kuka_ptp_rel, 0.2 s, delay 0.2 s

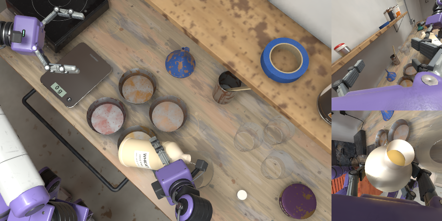R joints 134 131 -94 128 -40 60 37, 438 -257 1096, 29 69 -67, -21 -64 -74, 86. L joints 62 68 19 143 -100 57 11, 482 73 1276, 61 -79 -7, -76 -57 -30, 128. Torso joints 369. Camera 261 -382 2148, 26 18 -95, 68 -73 4

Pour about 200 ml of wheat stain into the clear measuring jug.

R: GRIP(75.9)
